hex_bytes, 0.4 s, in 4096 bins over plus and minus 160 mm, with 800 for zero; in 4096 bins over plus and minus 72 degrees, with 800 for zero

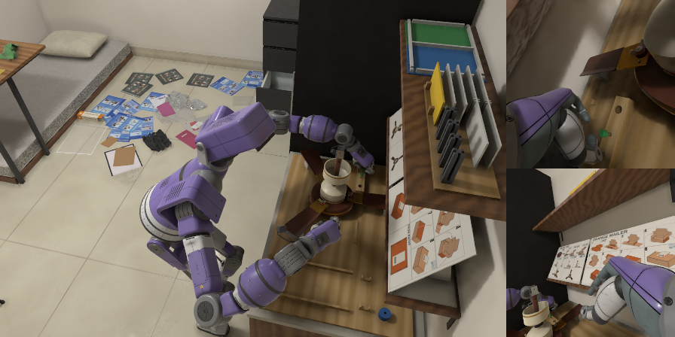R 219 1011 772, 22 57 79, 89 -44 8, 11, tips 15 28 124, 15 65 125, 7 44 74, -10 40 66. L 489 1308 1292, 24 94 25, -72 0 69, 14, tips 17 -26 106, 18 -67 107, 6 -43 74, -10 -40 66. Base. Camera 2181, -1 71 71, 100 1 0

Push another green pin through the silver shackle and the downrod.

800800800800800800E1780080080080080080080080080080080080085580E9688017FA7FFD8E800800800800800800800800800800800800800800800
